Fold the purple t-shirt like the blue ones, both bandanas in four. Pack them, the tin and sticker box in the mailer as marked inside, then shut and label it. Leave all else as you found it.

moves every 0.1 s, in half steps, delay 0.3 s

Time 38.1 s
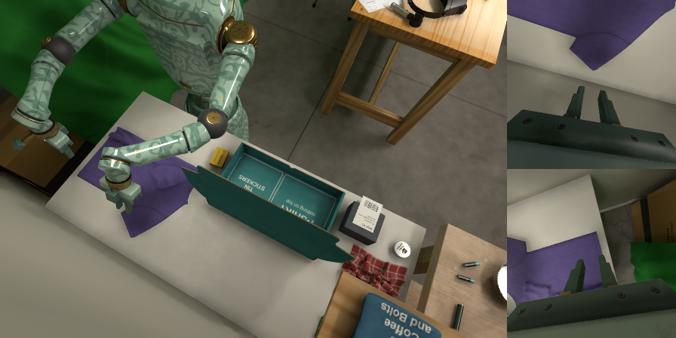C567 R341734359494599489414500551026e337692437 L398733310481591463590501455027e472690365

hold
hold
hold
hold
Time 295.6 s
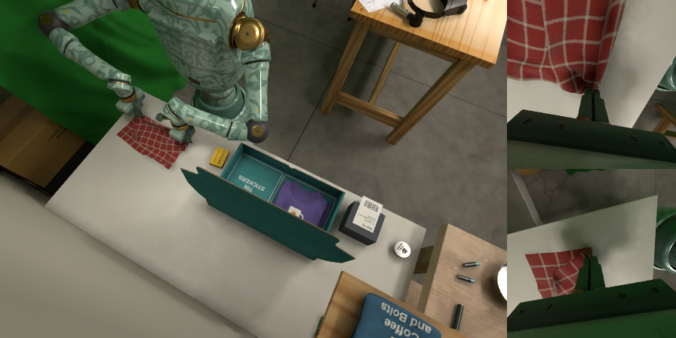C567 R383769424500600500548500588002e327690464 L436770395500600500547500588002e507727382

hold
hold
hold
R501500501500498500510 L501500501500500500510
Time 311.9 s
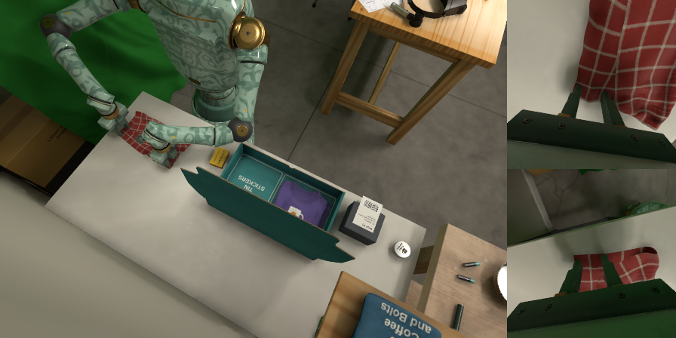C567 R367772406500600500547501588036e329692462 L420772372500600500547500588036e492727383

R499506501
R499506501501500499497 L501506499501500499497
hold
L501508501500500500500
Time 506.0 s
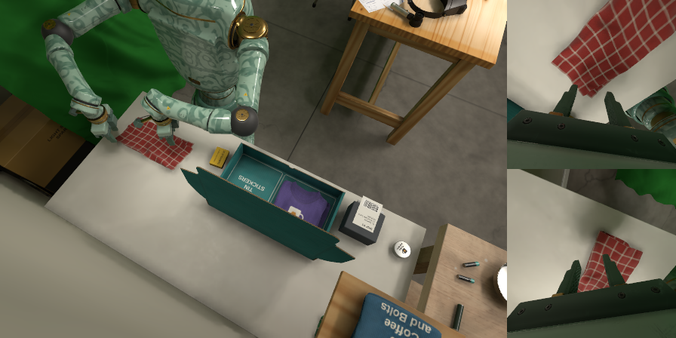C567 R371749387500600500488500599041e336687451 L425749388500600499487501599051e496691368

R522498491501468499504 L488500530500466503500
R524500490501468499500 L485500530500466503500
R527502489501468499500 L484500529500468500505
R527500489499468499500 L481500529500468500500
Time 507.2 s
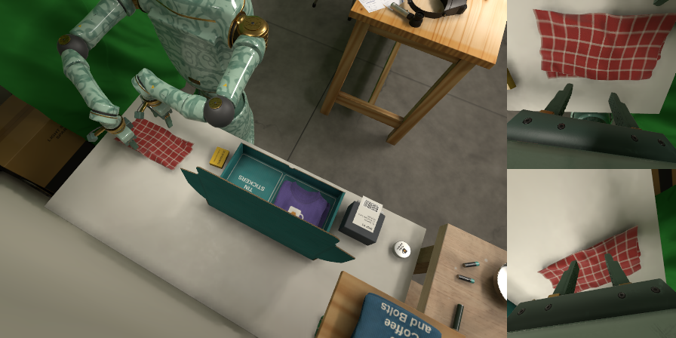C567 R388750379501600503422499563049e349692440 L414750406499600497422501562067e477683371

R511500497500490500500 L490502507499490501500
L497500503
hold
hold
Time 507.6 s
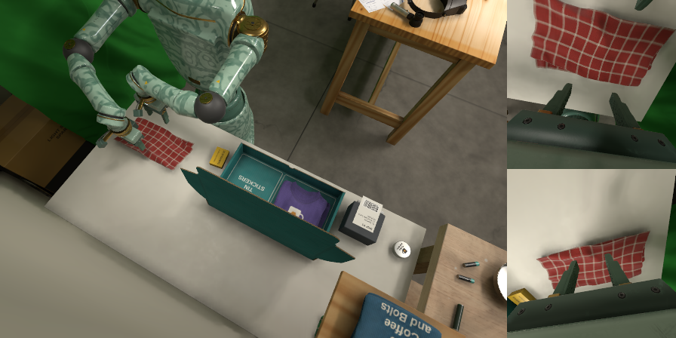C567 R393751378502600504412499548049e353694437 L409750409499600497412501548070e471682374

hold
R496498504500504500500 L504500496500504500500e506512497
R490498507499510501500e487490505 L510500490501512499497e515514493
R483500509499520501500 L515500481501520499500
R480498512500526500500 L519498474500526500500
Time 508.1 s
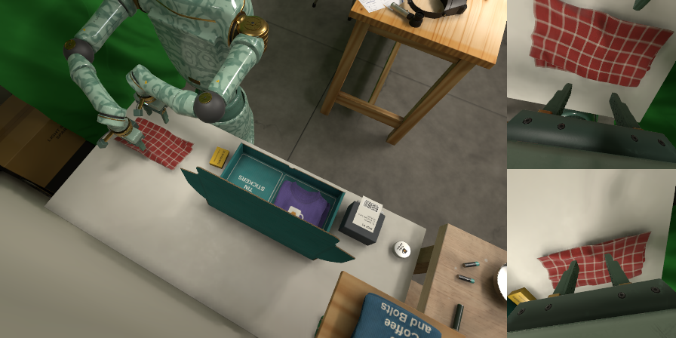C567 R394750378502600504412500548049e353694437 L409750409499600496412501548070e471682374

R478498515500528500500 L522500471500528500497
R475498515499530501500 L522500471501530499495
R475500515499532501500 L521500470501532499500
R475500515499532501500 L518500470500532500497
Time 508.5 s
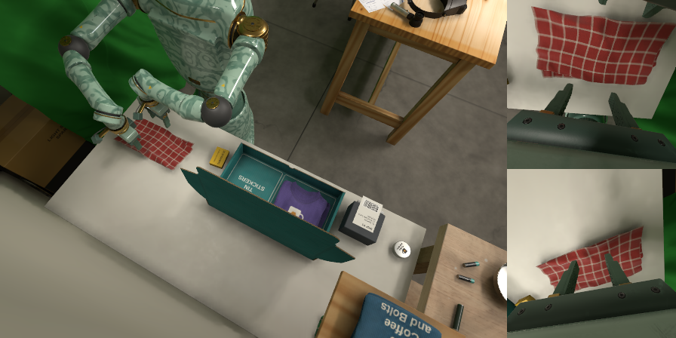C567 R390750380502600503421499561049e350692439 L412750405499600497421501561064e475684372

R476500513499530501500 L518500470500530500500
R476500513500530500500 L518500470501530499500
R478498515500532500500 L518500470501532499500
R479498513499532501500 L515500470500532500495
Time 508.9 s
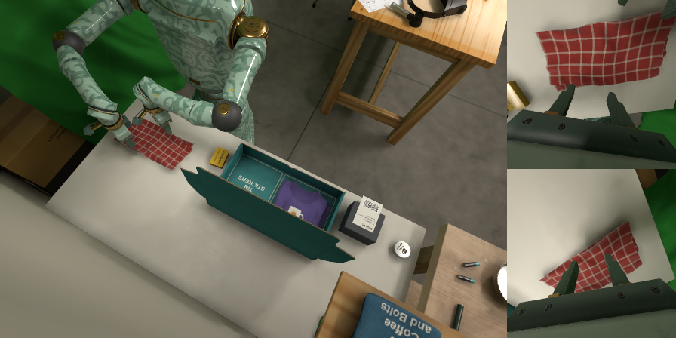C567 R384751383501600501438500579049e344691443 L416751398499600499438500579059e483687370

R479500513500530503500 L512500470499530499500
R480500512500530503500 L512500470499530499500
R480500512499530501500 L511500471501530499500
R482500513500530500500 L511500471501530499496
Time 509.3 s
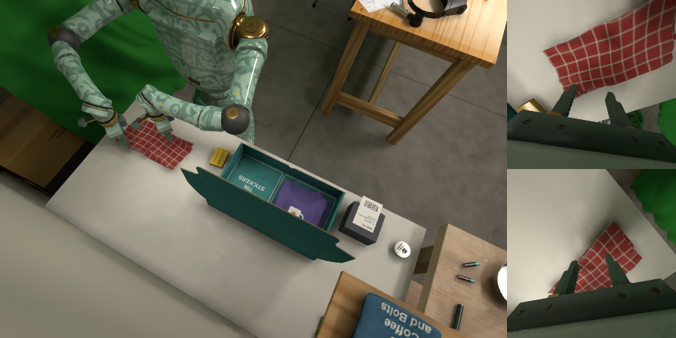C567 R379751386501600500459500591049e340690446 L420751391499600500459500591054e489689369

R480500512500532500500 L509500470500532500500
R483500512499530501500 L506502470500532500500
R483502512499530501500 L505504466500530500500e511520503
R482506513500532500497 L503508465500530500497
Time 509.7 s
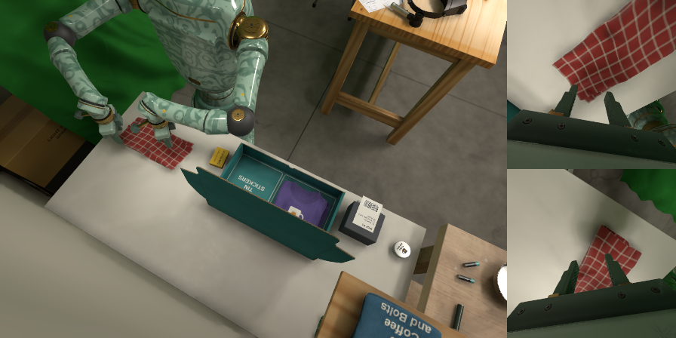C567 R374751388500600500482500598049e337688450 L422751384500600501482499598050e493691368

R483512515500532500500 L503512462500532500500
R485516516500530500500 L502516460499532501500
R486518514500530500500 L501518462499530501500
R485520513500532500500 L501522465499530499500
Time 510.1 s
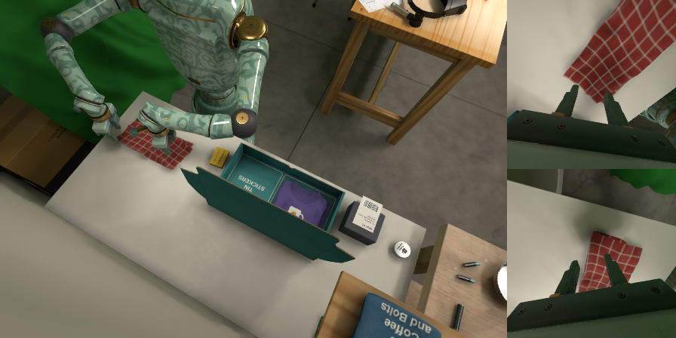C567 R370752391500600500506501600046e334687453 L423753376500600501506499600047e495695369

R489522512500530500500 L499524469497532500500
R492526509500530500500 L499526475499532501497
R496528507500526500500 L500528486500526500500
R499532504500522500500 L498532493500520500500
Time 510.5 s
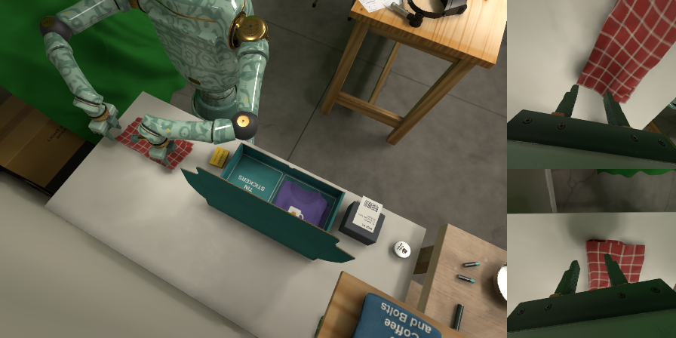C567 R367757394500600500530500596046e332688456 L423757368500600501529499596047e496699370

R499538501 L500540497499512501500
R500542500 L500544497
R500536500500500500500 L500538500
R500526500 L500526503500500500500
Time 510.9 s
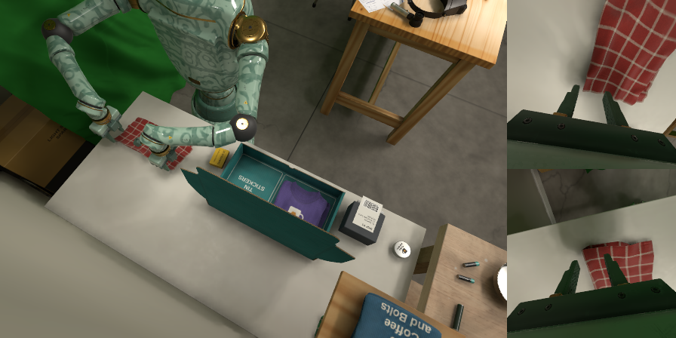C567 R366764395500600500547500588046e332691457 L422764365500600501547499588044e495704371

R500512500 L501512501
hold
hold
R500500503
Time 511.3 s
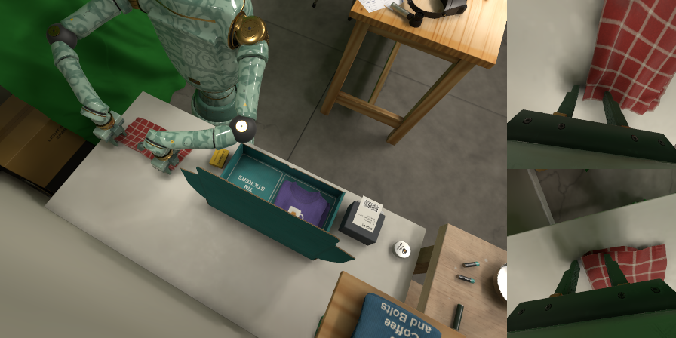C567 R366771394500600500547500588046e333696456 L422772364500600501547500588044e495709373

R500500503500500500492 L500500500500500500493
hold
hold
hold
R500498500
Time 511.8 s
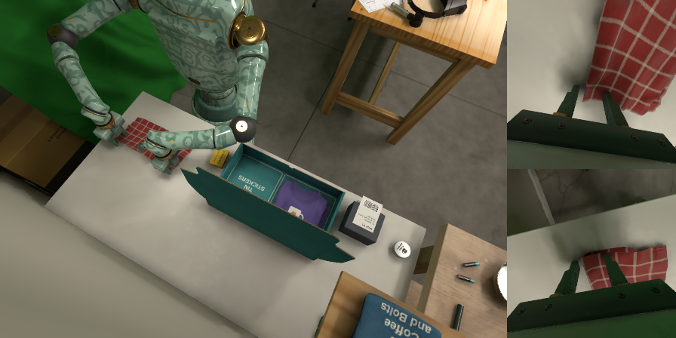C567 R366771394500600500547500588037e333696456 L423772364500600501547500588044e495710373

hold
hold
R501500501500500500493 L500498500500500500494
hold
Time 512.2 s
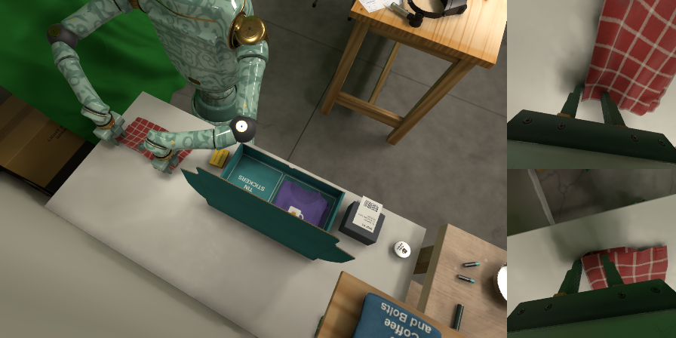C567 R366771394500600500547500588038e333696456 L422772364500600501547500588037e495710373

hold
R500498500
hold
hold
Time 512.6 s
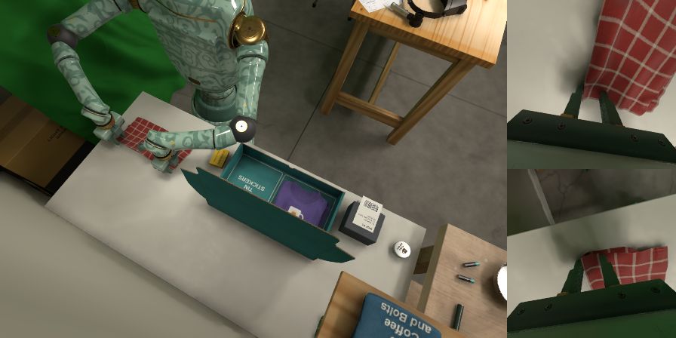C567 R366771394500600500547500588031e333696456 L422772364500600501547499588031e495709373

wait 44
R501500501500500500493 L500498503500500500493
hold
L500498500
R500498500
hold
hold
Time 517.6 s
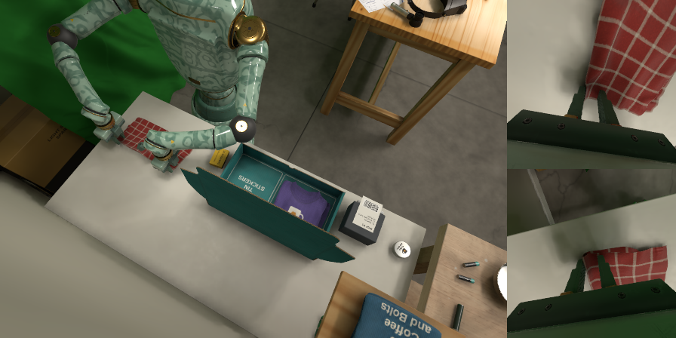C567 R366771394500600500547500588024e333696456 L422772364500600501547499588024e494709373

R499498501500500500493 L501500501500500500493
hold
R501500501
R501500501 L500498500
hold
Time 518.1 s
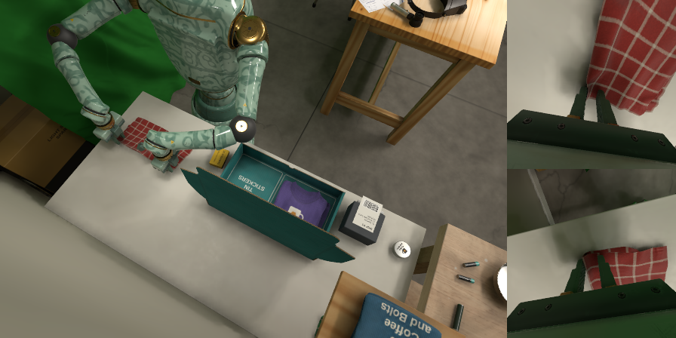C567 R366771394500600500547500588017e333696456 L422772364500600501547499588017e494709373

hold
R500498500500500500494 L500500500497500500493
hold
L500498503500500500500
hold
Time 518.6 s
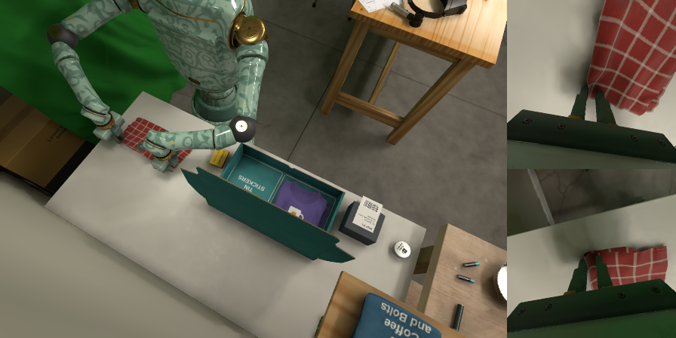C567 R366771394500600500547500588011e333696456 L422772364500600500547500588017e494709373

hold
R501500501499500501496 L500500500500500500497
hold
hold
hold
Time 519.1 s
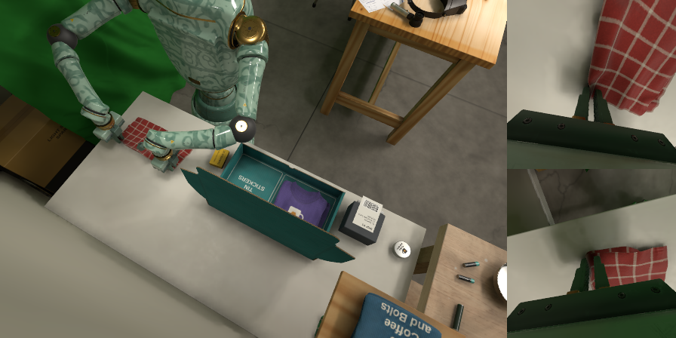C567 R366771394500600500547500588006e333696456 L422772364500600500547500588004e494709373

L500498500500500500495
hold
hold
hold
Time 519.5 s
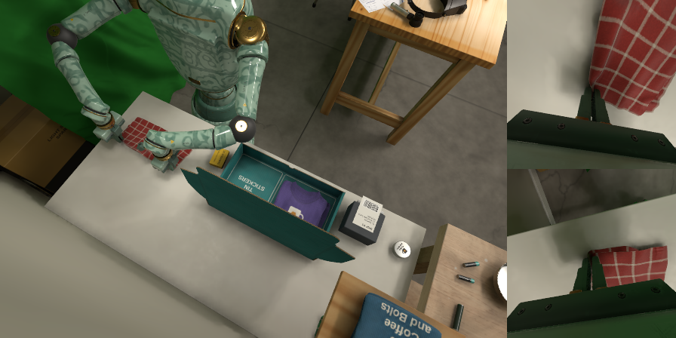C567 R366771394500600500547501588005e333696456 L422772364500600500547500588002e494709373

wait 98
R500500503 L501498501
R500498503501502499500 L501494501
R500494503 L501490501
R500492503 L501488501
R501490501500500500495 L501488501
R501488501 L501488501
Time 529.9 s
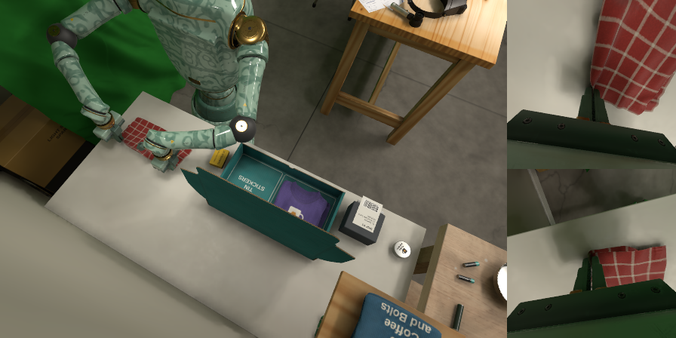C567 R366770394500600500548500588004e333695456 L422771364500600500547500588002e495709373

R501490501 L501490501
R501492501 L501494501
L501496501
hold
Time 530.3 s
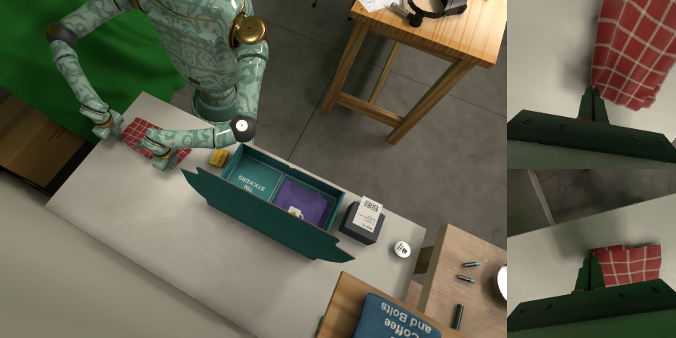C567 R366769395500600500548500588002e333695456 L423769364500600500547500588002e495708372

hold
hold
R502490504 L502490504
R503480506 L504480507
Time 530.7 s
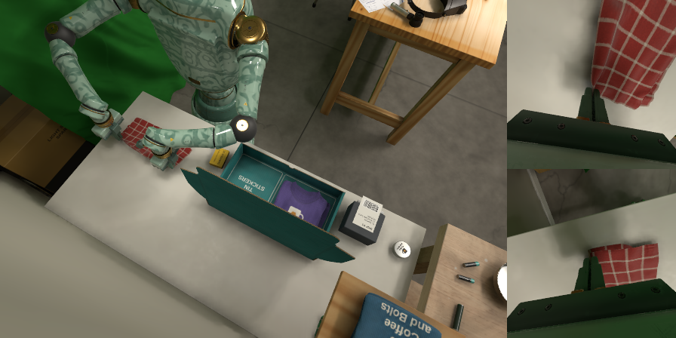C567 R366768395500600500548500588002e333694457 L423768365500600500547500588002e495707372

R506466511 L506466511
R507458515 L507456515
R510452518 L509452520
R510452521 L510452521
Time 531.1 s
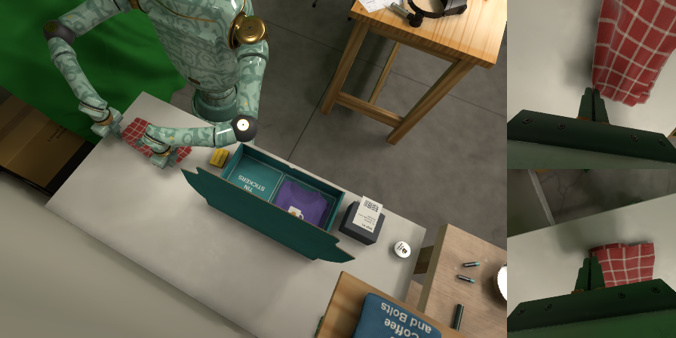C567 R367765396500600500548500588002e332693457 L423765365500600500547500588002e496706372

R512454522 L512454522
R515454525 L512454525
R515456525 L515454525
R515456528e495462509 L515454528
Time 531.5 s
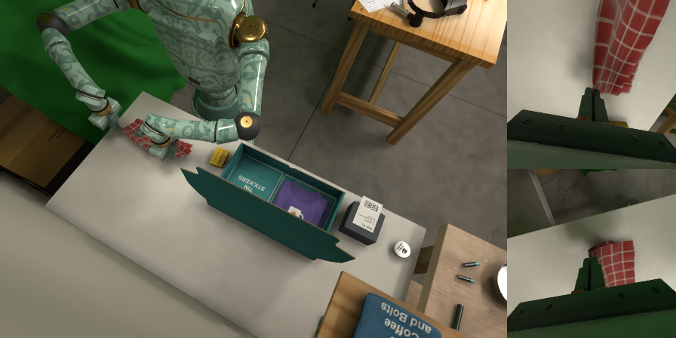C567 R369753400500600500548500588002e329685460 L426753370500600500547500588002e499698369

R518456531 L516456532
R518456534 L518456534
R519458535 L518458536
R522462538 L521464539
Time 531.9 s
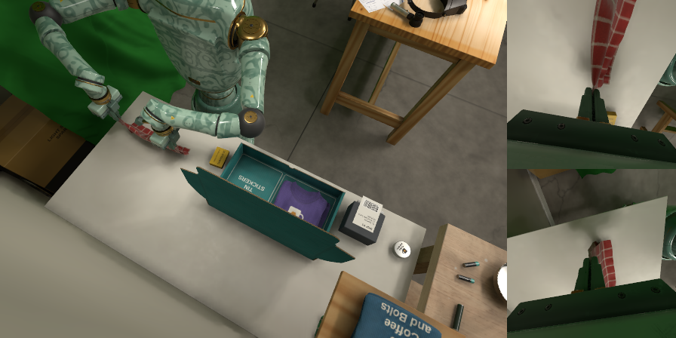C567 R372744407500600500548500588002e327677463 L429743376500600500547500588002e501691368

R521470539 L521470539
R521476539 L521476539
R522484541 L521484542
R524488542 L522488543e511494500
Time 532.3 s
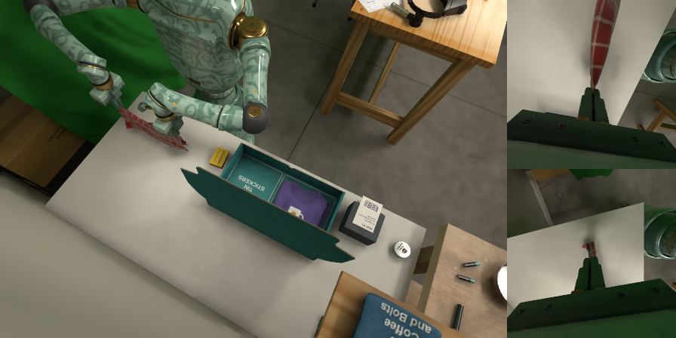C567 R377736415500600500548500588002e326671466 L433735384500600500547500588002e504684367

R527490545 L524490545
R527490547 L525492546
R525492546 L525492546
R522496543 L524494545
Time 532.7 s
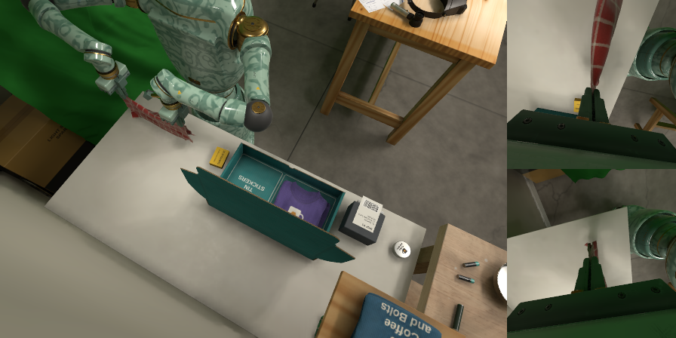C567 R381733423500600500548500588002e326669468 L438733393500600500547500588002e506682367

R519498535 L519498535
R513498524 L513498524
R507498513 L506498514
hold
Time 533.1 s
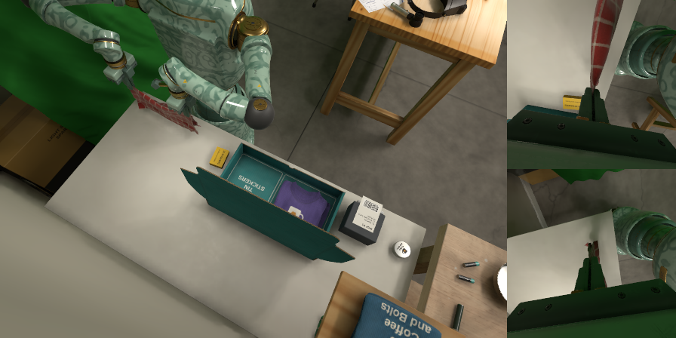C567 R387732433500600500548500588002e325666470 L443732403500600500547500588002e507679368

hold
L500500500
hold
hold
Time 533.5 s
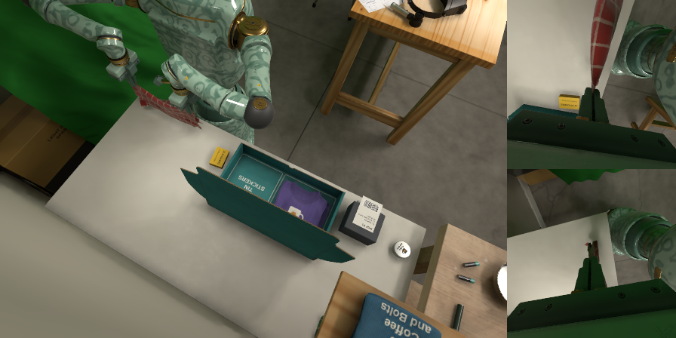C567 R387732435500600500548500588002e325665470 L444732405500600500547500588002e507679368

B496500500
B483500500
B467500500
B457500501
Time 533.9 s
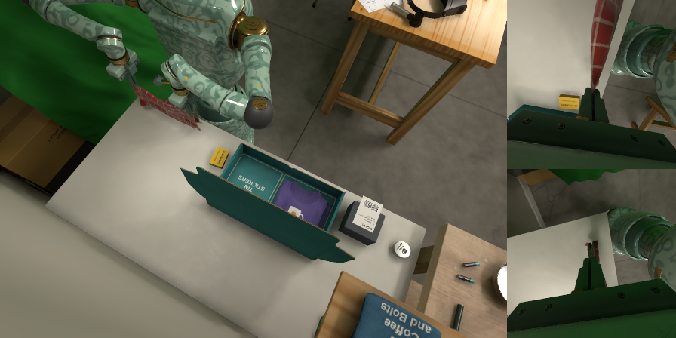C567 R387732435500600501548500588002e325665470 L444732405500600500547500588002e507679368

B453500501
B459501501
B471501500
B488500500
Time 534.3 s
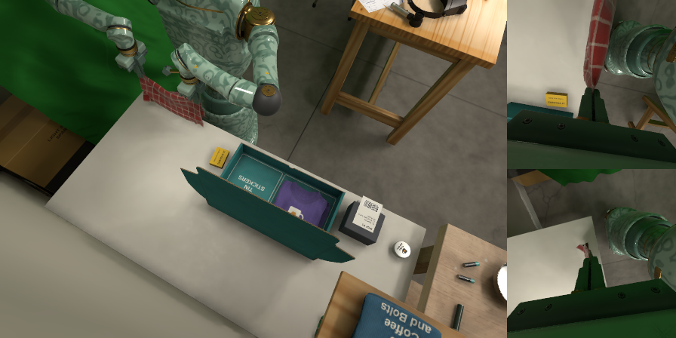C567 R395731448500600500548500588002e331665481 L452731418500600500547500588002e513679379

hold
hold
hold
hold
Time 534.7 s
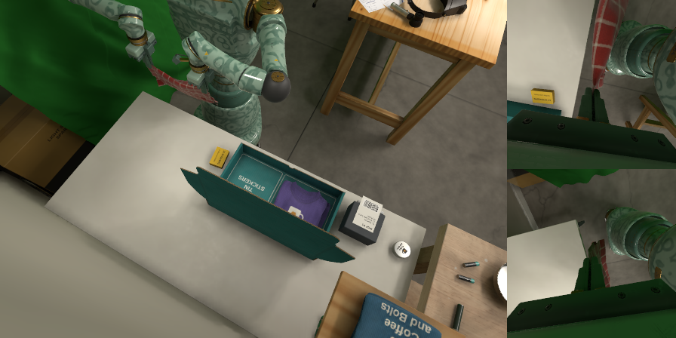C567 R400731458500600500547500588002e338665493 L457731427500600500547500588002e519679390

hold
hold
hold
hold
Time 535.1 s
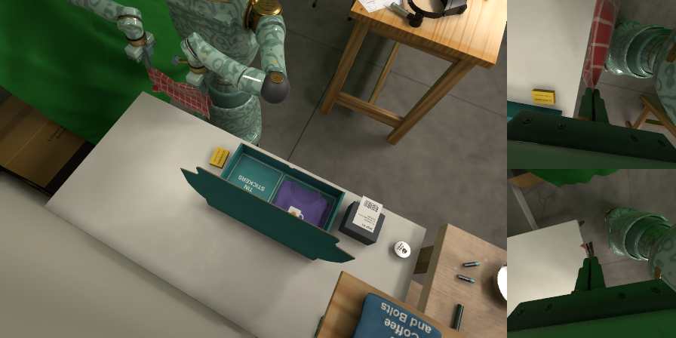C567 R400731457500600500547500588002e337665492 L456731427500600500547500588002e519679390

hold
R501506501 L500506503
R503514506 L502514504
R504522510 L504522507
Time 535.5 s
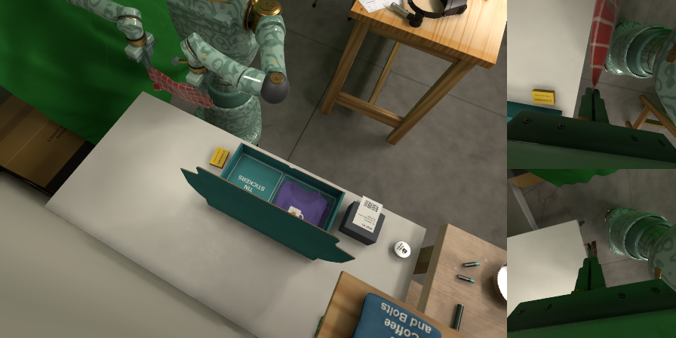C567 R399731457500600500547500588002e337665492 L456732427500600500547500588002e519679390

R506528508 L504528507
R506534508 L503534508
R504536507 L503536508
R503538506 L503538506
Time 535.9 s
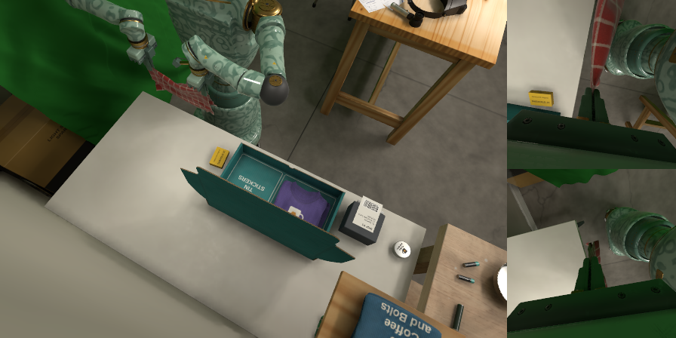C567 R400735458500600501548500588002e337667492 L457735428500600500547500588002e519681390

R502538504 L501538501
R500538503 L500536500
R500536500 L501536501
R500534500 L501536501
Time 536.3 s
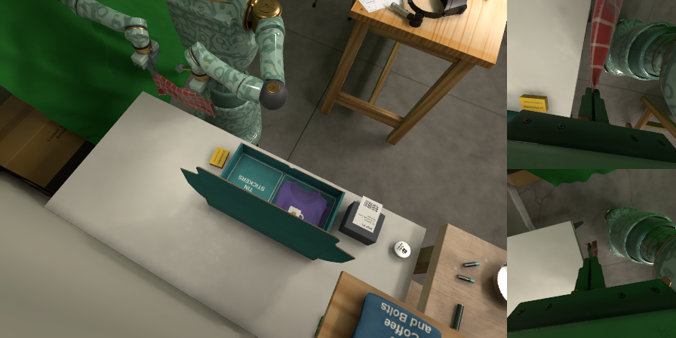C567 R401745459500600501548499588002e337675490 L457745429500600500547500588002e518689390

R501534501 L501534501
R501526501 L501526501
R500516500 L501518501e504522504
R499508501
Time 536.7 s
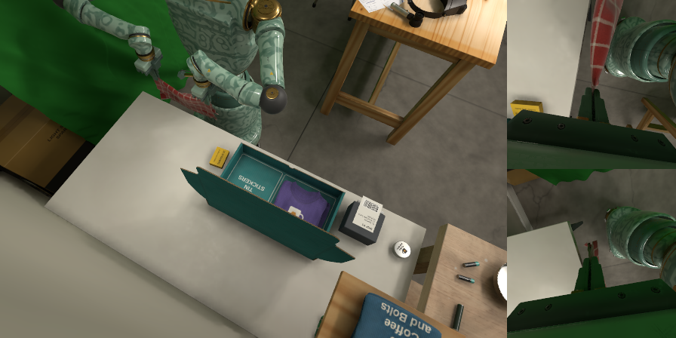C567 R401752459500600501547500588002e337679489 L457752429500600500547500588002e519694391

hold
hold
L500500500
hold
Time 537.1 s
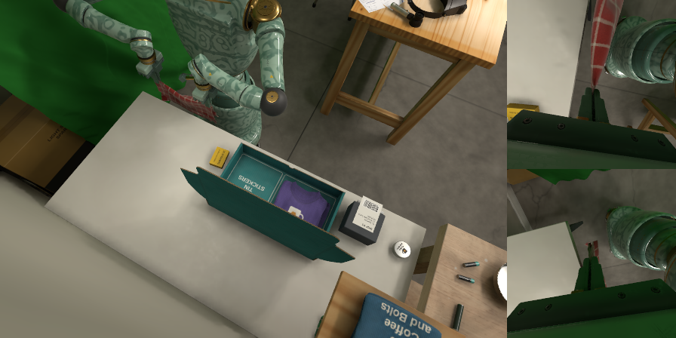C567 R401756459500600500548500588002e337683489 L457755429500600500547500588002e519698392

hold
hold
L500498500
R498498496 L498498496
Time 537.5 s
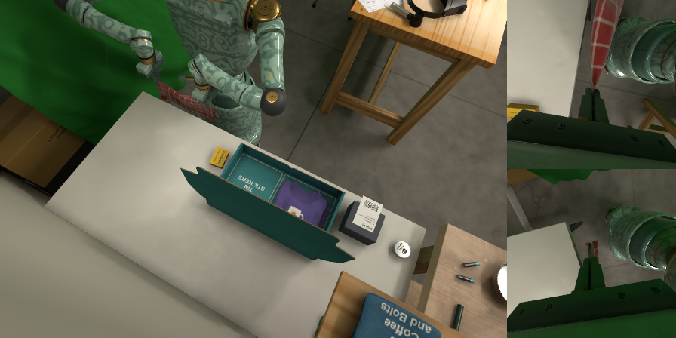C567 R401755459500600500548500588002e337683489 L457756429500600500547500588002e519698392

R496500490 L494500489
R492500482 L490500482
R487500476 L488500478
R485500472 L487500473
R485500472497500500500 L485500472
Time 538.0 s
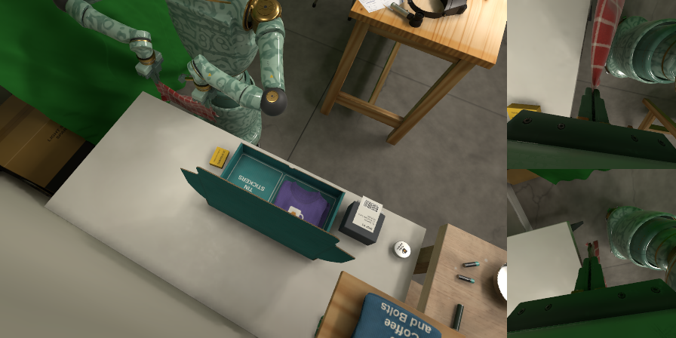C567 R400756458500600501548499588002e337683489 L456756427500600500547500588002e520698392

R485500472 L484500471
R484500471 L484500471
R484502471 L485502469
R484502471 L485504469
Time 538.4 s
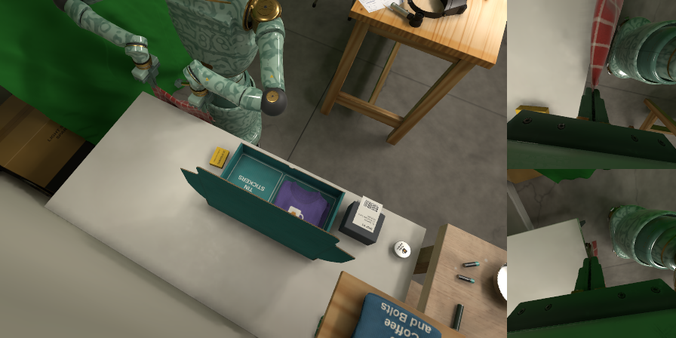C567 R397756452500600500547500588002e337683489 L453756422500600500547500588002e519698392

R484502471 L484504471
R485504472 L485504472
R485506472 L485504472
R485506472 L485506472
